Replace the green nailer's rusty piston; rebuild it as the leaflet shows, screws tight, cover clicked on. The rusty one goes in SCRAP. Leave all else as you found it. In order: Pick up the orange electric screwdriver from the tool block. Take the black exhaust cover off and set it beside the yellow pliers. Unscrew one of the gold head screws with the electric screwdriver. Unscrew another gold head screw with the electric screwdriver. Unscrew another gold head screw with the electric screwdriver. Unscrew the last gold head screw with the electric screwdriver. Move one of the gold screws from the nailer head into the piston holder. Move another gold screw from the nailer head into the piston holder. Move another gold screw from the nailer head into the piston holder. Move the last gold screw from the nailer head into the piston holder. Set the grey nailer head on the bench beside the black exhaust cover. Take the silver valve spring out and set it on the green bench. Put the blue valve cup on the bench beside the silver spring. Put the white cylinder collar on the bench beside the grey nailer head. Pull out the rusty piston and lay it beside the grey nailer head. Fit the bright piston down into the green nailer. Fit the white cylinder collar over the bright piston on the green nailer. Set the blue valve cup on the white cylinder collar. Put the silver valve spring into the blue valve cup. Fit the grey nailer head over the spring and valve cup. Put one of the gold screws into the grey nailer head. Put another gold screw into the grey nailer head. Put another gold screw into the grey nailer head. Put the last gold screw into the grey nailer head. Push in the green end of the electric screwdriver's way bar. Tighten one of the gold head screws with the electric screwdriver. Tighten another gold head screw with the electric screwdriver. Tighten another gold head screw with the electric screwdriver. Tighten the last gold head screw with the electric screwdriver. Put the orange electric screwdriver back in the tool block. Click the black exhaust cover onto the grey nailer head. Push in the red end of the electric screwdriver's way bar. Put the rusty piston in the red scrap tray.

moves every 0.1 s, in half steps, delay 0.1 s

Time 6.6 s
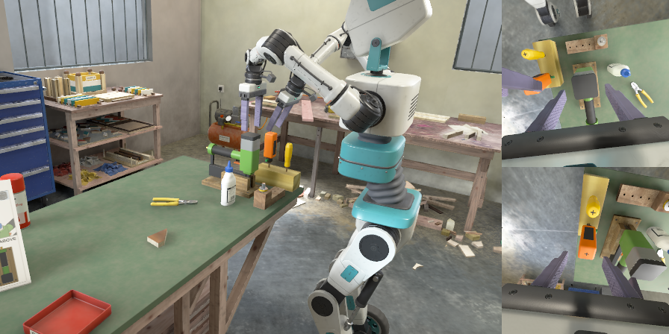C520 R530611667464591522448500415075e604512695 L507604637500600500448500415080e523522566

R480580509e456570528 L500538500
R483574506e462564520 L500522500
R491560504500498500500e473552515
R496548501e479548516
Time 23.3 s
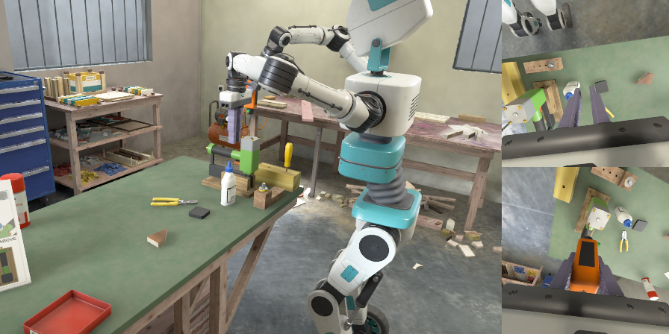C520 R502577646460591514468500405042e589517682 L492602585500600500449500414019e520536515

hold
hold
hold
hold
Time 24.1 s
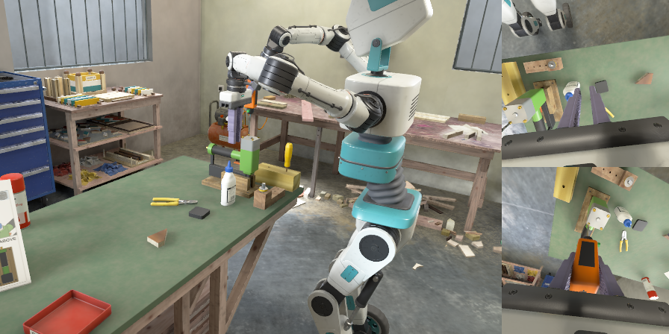C520 R502577646460590514468500405042e589517682 L492602585500600500449500414019e520536515

hold
hold
hold
R498504500
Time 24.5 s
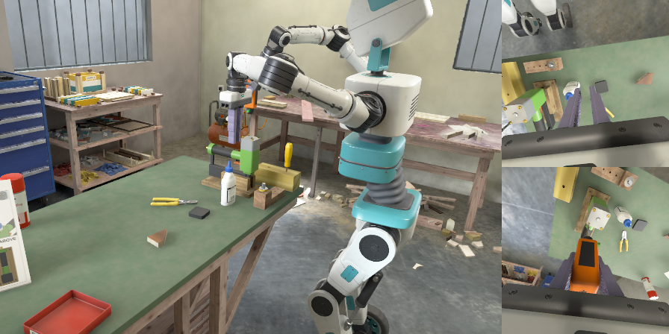C520 R502577646460591514468500405042e589517682 L492602585500600500449500414019e520536515

R498486500
R500474500
R505472497
R529484482e516480498
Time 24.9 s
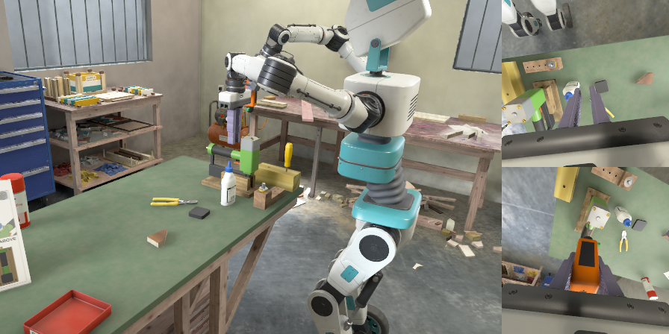C520 R501575646460591513468500405042e589516682 L492603585500600500449500414019e520536515

R550496469e523474502
R546510472e517484504
R530516482e509494504
R513512493e502498501
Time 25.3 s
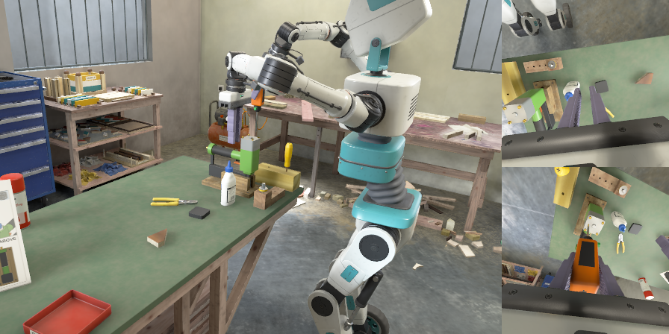C520 R510574641459590514468500405042e593512682 L492602585500600500449500414019e520536515

hold
hold
hold
R501502498
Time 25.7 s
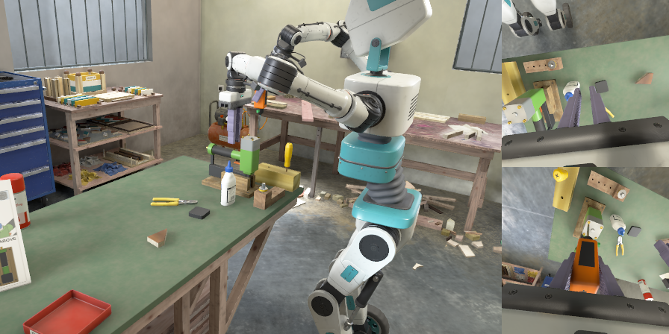C520 R511576641460591513468500405042e593512682 L492603585500600500449500414019e520536515

R501506498
R502510500
R502512500
R500514500
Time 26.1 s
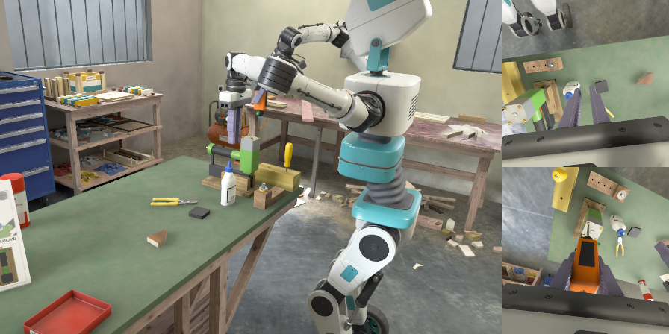C520 R511578640460591514468500405042e593512682 L492603585500600500449500414019e520536515

R498518500
R498520500
hold
hold
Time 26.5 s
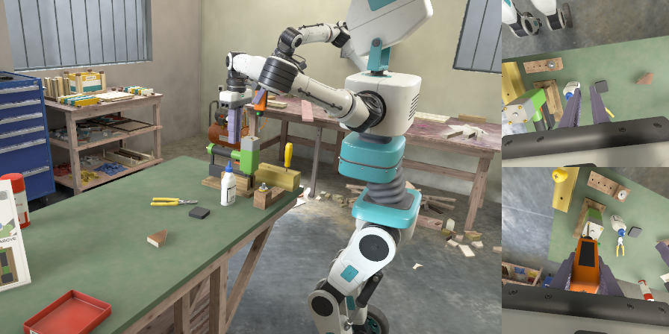C520 R512578640460591514468500405042e593513683 L492602585500600500449500414019e520536515

hold
hold
hold
hold
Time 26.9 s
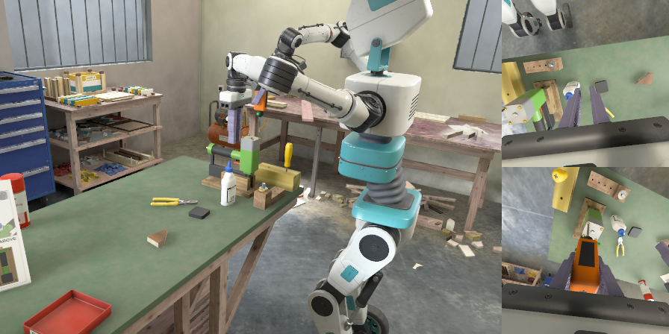C520 R511578640460590514468500405042e593513683 L492602585500600500449500414019e520536515

hold
hold
hold
hold
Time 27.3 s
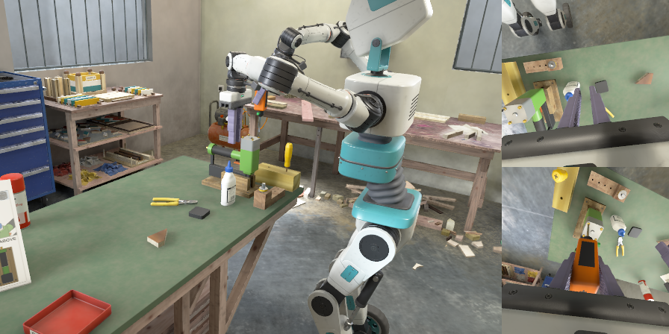C520 R512578640460590514468500405042e593513683 L492602585500600500449500414019e520536515

hold
hold
hold
hold
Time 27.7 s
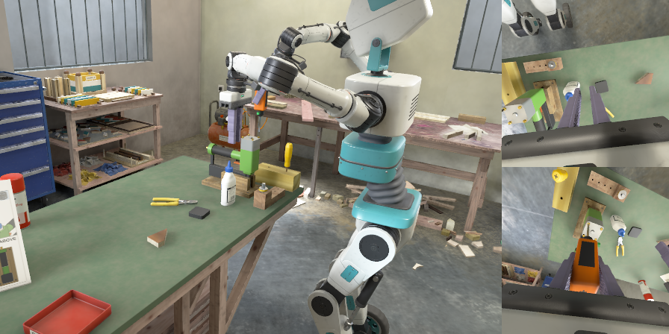C520 R512578640460590514468500405042e593513683 L492602585500600500449500414019e520536515

hold
hold
hold
hold
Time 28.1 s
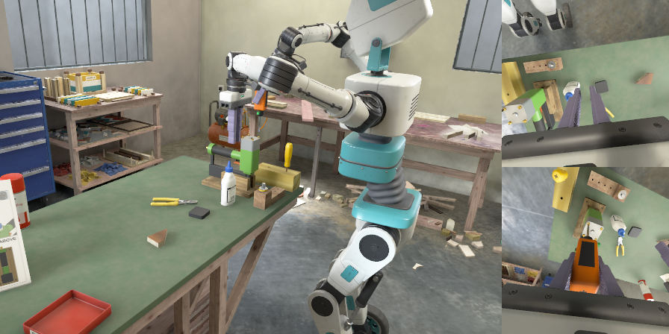C520 R512577640460590514468500405042e593513683 L492602585500600500449500414019e520536515

hold
hold
hold
hold
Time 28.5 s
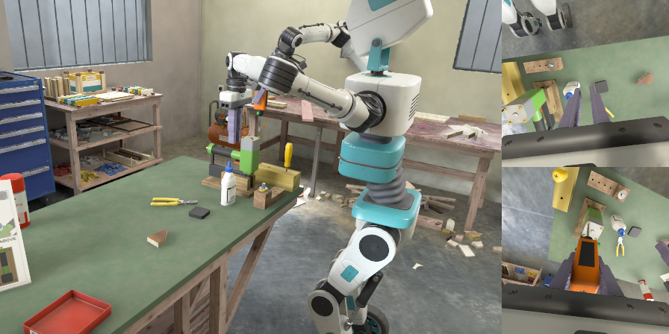C520 R512577640460590514468500405042e593513683 L492602585500600500449500414019e520536515

hold
hold
hold
hold
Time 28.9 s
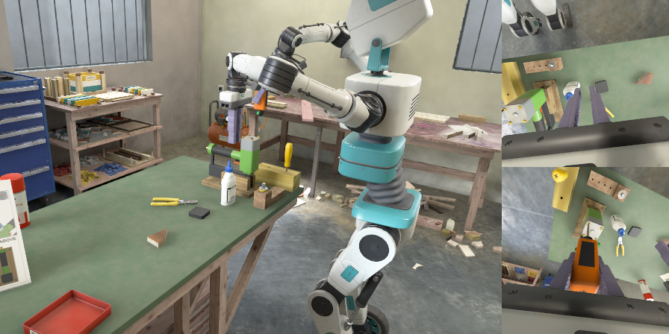C520 R512577640459590514468500405042e593513683 L492602585500600500449500414019e520536515

hold
hold
hold
hold
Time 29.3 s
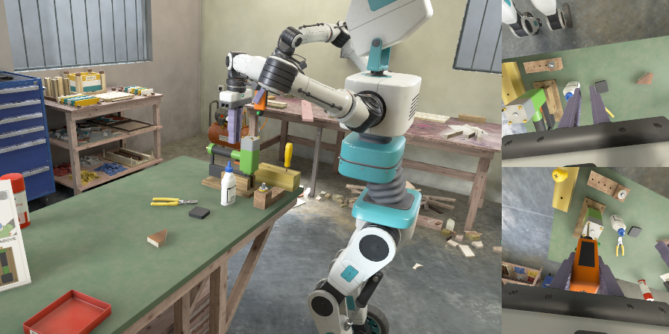C520 R512577640459590514468500405042e593513683 L492602585500600500449500414019e520536515

R498502500
R500482500
R500466500
R505460503 L502498501
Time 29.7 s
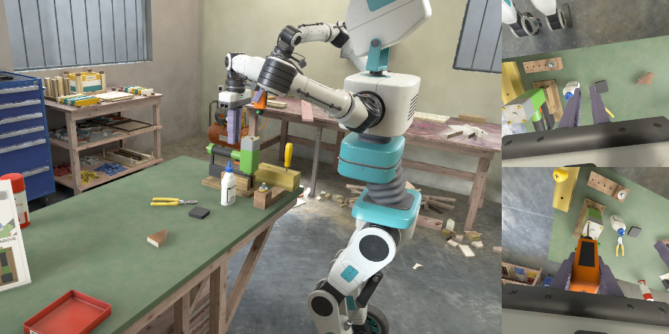C520 R511575640460591513468500405042e593513683 L492603585500600500449500414019e520536515

R525470525e527484518 L508500516
R544476551e551484545 L513504536
R563486570e564494564 L524506560e490482548
R572496579e572502572 L530506577e488478565
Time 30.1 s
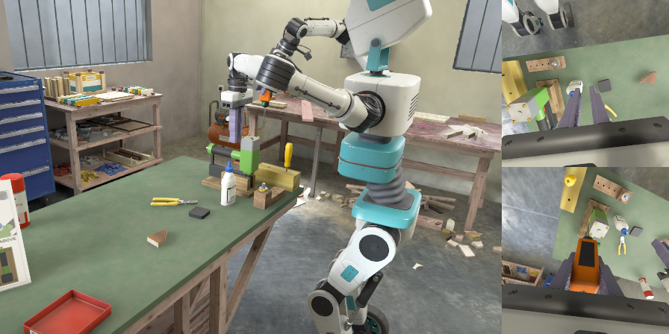C520 R518569648459590513468500405042e599510687 L494603590500600500449500414019e519535518

R574502580e576508571 L532506585e488482573
R574502580e579516567 L532506587e489488577
R574502580e582522562 L532506587e491492579
R572500581e583528557 L532506587502502500500e496494580
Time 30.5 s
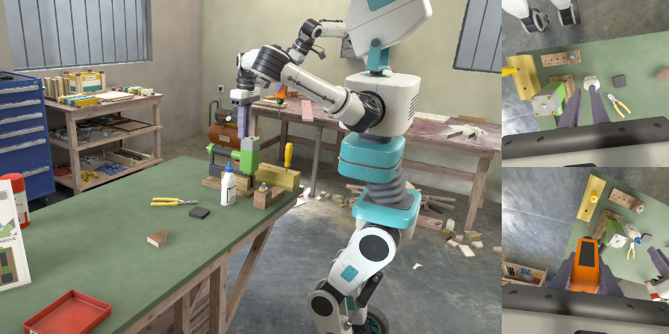C520 R534570666459590513468499405042e617512703 L501604609500600499449499414019e516530534

R572500581e583534551 L532506585e499496579
R571500577e582540545 L530508579e503498576
R559500561e566536533 L523516556
R540500543e546526519 L512520532
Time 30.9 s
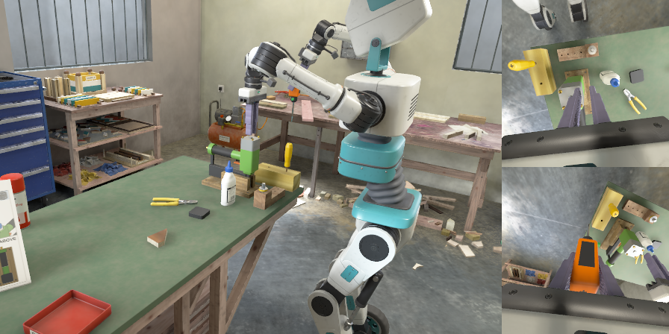C520 R549570683459590513468499405042e636520716 L508606627500600500448500414019e516529552

R520500522 L503514512
hold
hold
hold
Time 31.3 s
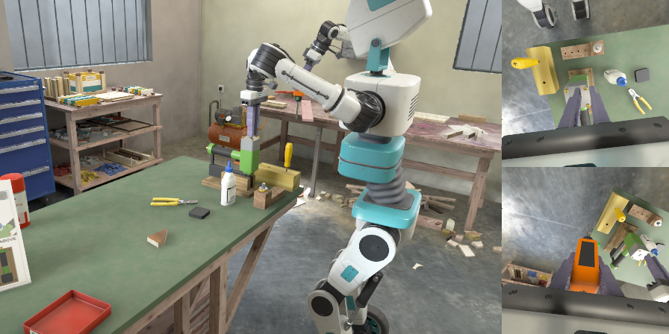C520 R553570687460591513468500405042e642524719 L508608630500600500448500414019e516530556

hold
hold
hold
L503498497
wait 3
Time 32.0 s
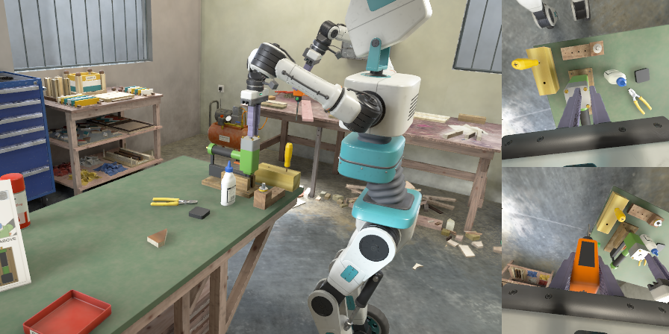C520 R553570687460591513468500405042e642524719 L509608630500600500448500414019e516530555

L500516500
L500528500498500500497
L500522500
L500508500500500500500
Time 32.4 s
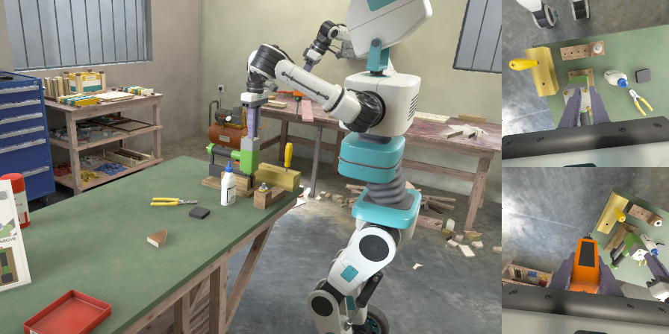C520 R553570687460591513468500405042e642524719 L509611630500600500448500414019e515532556

hold
L501498498500500500497
hold
L500500500500500500497
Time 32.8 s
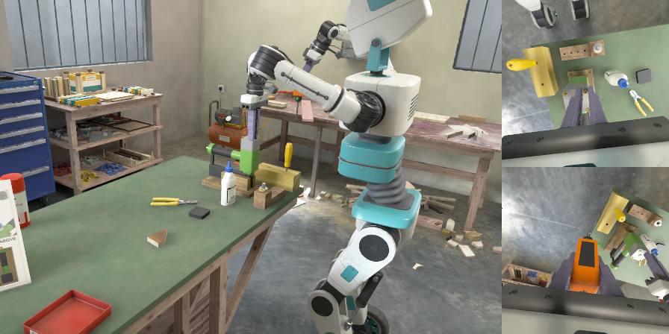C520 R553570687460591513468500405042e642524719 L509612630500600500448500414013e515532556

hold
L500500500500500500497
hold
hold
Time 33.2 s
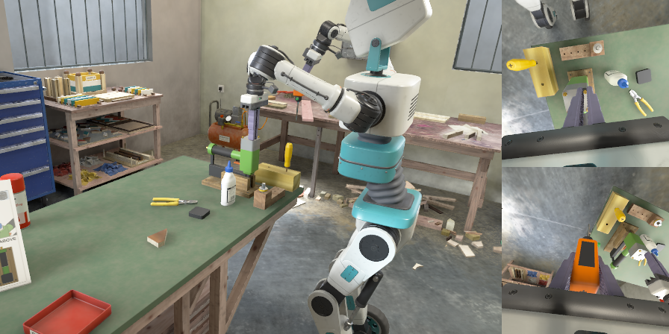C520 R553570687460591513468500405042e642524719 L509612630500600500448500414008e515532556

hold
L500476500
L500448500
R502496500 L500430500
L503430497
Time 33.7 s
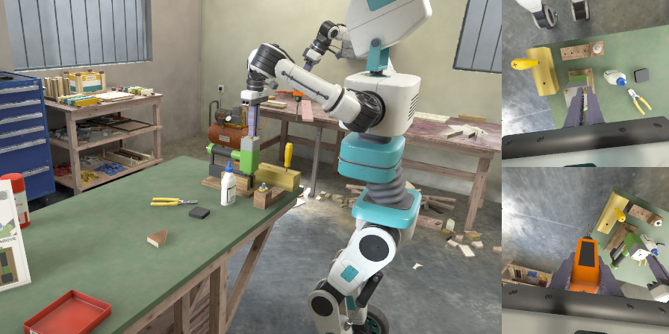C520 R553570687460591513468500405042e642524719 L509607630500600500448500414008e516530556

L517464485e511478485
L532506473e503488472
L539544467e494504469
L542568464e490514469
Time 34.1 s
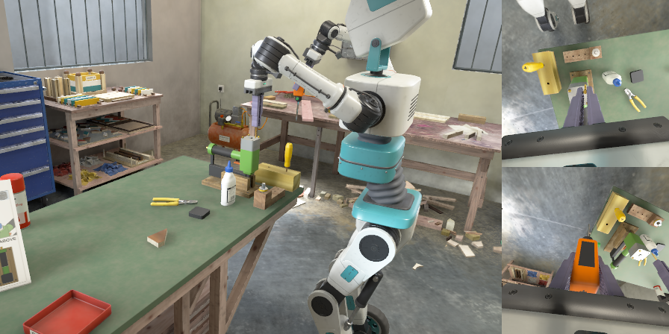C520 R553570687460591513468500405042e642524719 L513599627500600500448500415008e518526552

L544578462e489518474
L544578464e490518478
L540580469
L531586476
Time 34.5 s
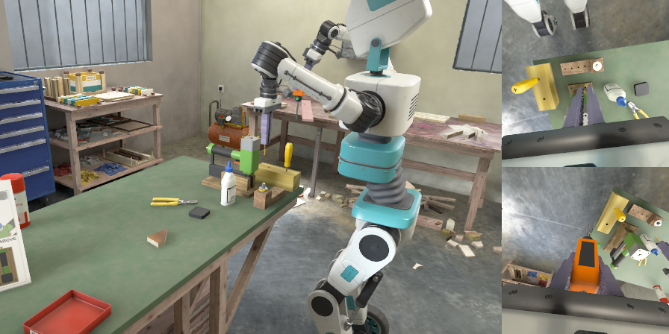C520 R553570687460591513468500405042e642524719 L522615619500600500448500414008e516529546

L518592483
L510592491e486536518
L505586497e488536524
L500578500e489534521
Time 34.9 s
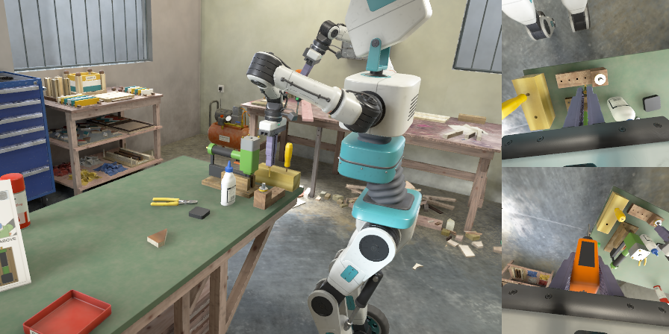C520 R553570687460591513468500405042e642524719 L527635615500600500448500414008e513537548

L498564500
L500548500
L500524500
L500506500
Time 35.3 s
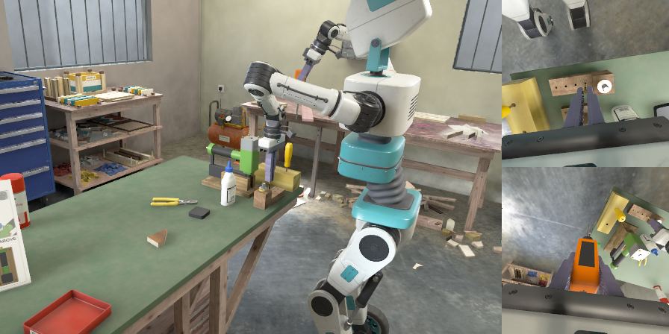C520 R553570687460591513468500405042e642524719 L527650615500600499448500414008e511544553

hold
hold
L500510498
L500520498
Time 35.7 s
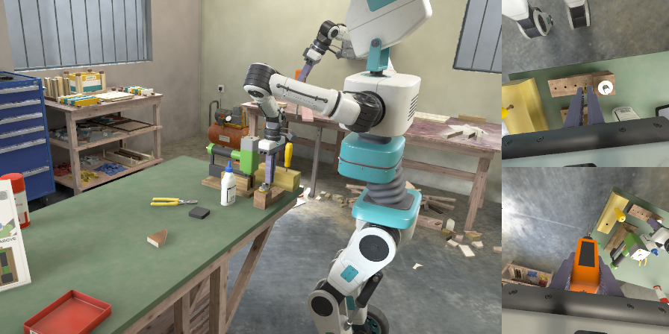C520 R553570687460591513468500405042e642524719 L527651615500600500448500415008e511544553

L500516500
hold
hold
hold
L500512500
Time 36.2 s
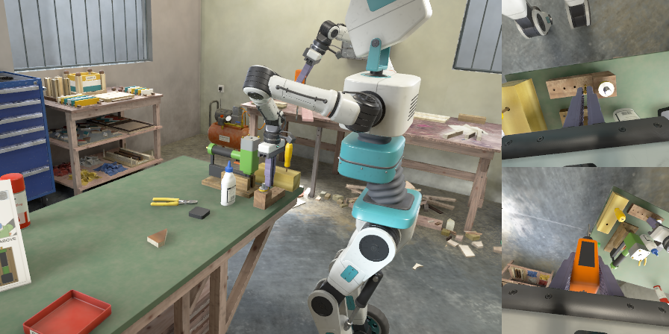C520 R553570687460591513468500405042e642524719 L527653615500600500448500414008e510546554

L500524500
L501528498
L500524500502500500507
L500516500
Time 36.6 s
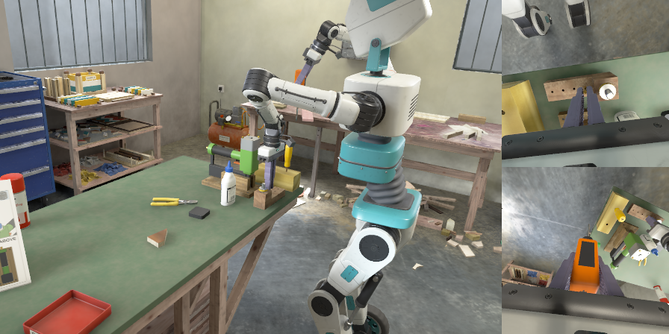C520 R553570687460591513468500405042e642524719 L527658615500600499448500415008e510549555

hold
hold
L500496500
L500484500
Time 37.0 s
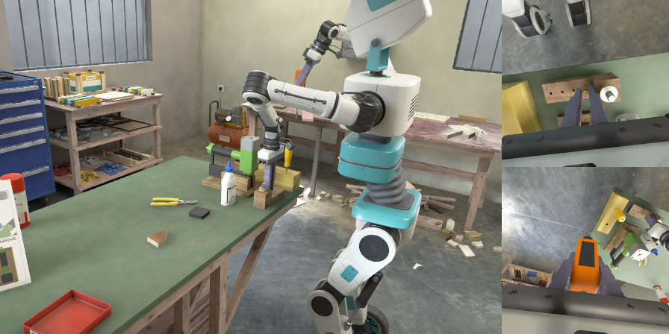C520 R553570687460591513468500405042e642524719 L527660615500600500448500415015e510550555

L498466500500500500504
L493440504
L487416507e511452485
L481408515
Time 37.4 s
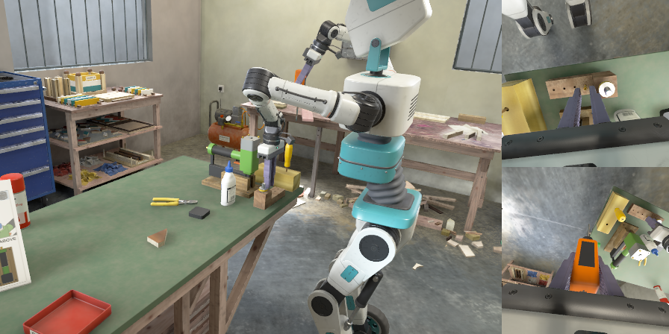C520 R553570687460591513468500405042e642524719 L526652615500600500448501414019e510546552

L474408521
L472408521
L472408521
L472408521e515464502
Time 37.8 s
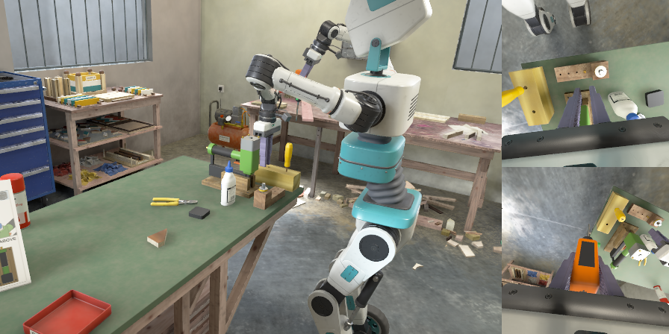C520 R553570687460591513468500405042e642524719 L521632619500600500448501415019e513537549

L471410522
L464416528
L454428537
L440456546
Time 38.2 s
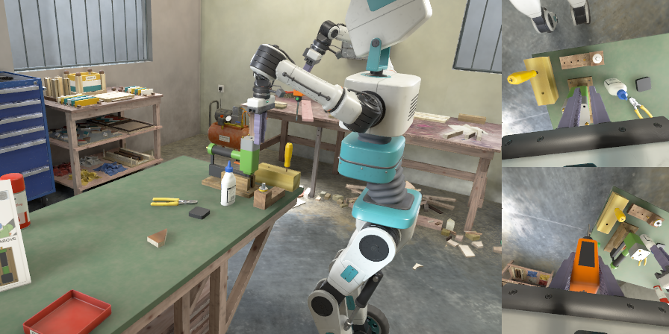C520 R553570687460591513468500405042e642524719 L514612625500600500448501415019e515530550

L432484550
L446508541e502514549
L469518524
L486514510
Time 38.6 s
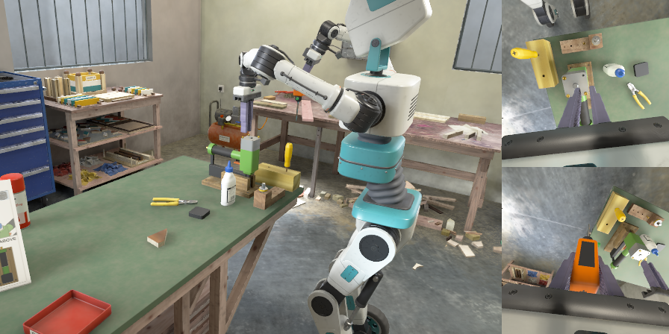C520 R553570687460591514468500405042e642524719 L501606634501600500448501415019e516532561

hold
hold
hold
L500516500
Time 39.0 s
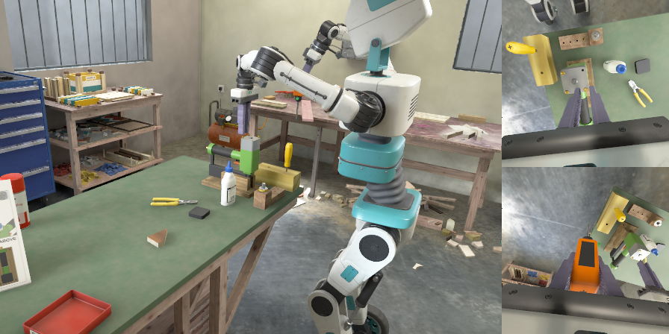C520 R553570687460591513468500405042e642524719 L499608636501600500448500415019e516533562

L500528500
L500522500
hold
hold
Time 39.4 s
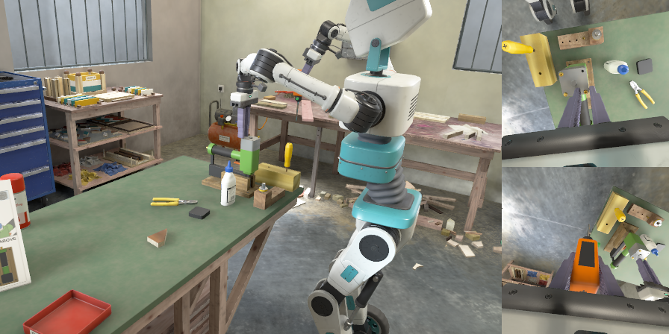C520 R553570687460591513468500405042e642524719 L499612636500600500448500415019e515535563

L500500498500500500497
hold
hold
hold
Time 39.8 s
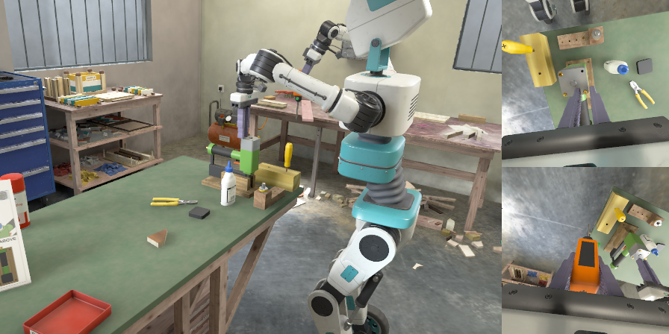C520 R553570687460591513468500405042e642524719 L499612635500600500448500415016e515535562

L500500500500500500497
hold
L500500500500500502497
hold
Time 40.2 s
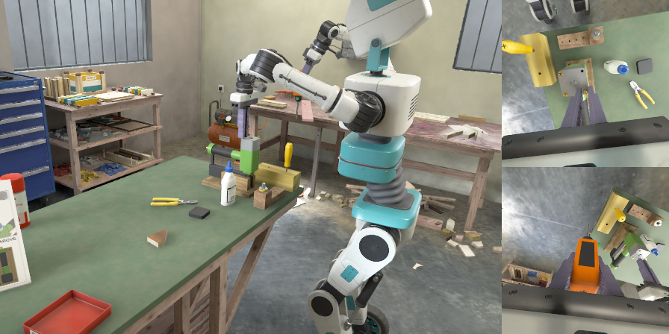C520 R553570687460591513468500405042e642524719 L499612635500600500448500415010e515535562

L500498500500500500497
hold
hold
hold
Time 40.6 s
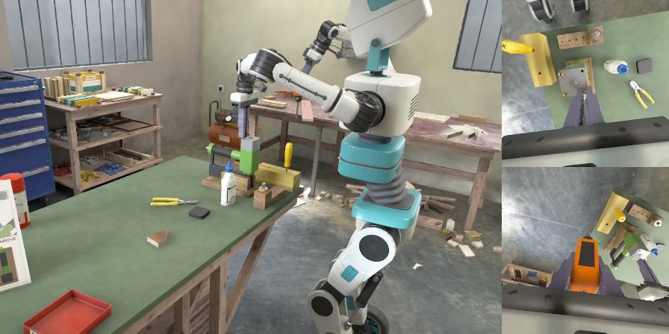C520 R553570687460591513468500405042e642524719 L499612636500600500448500415008e515535562

L500476500
L500448500
L500430500
L506424499
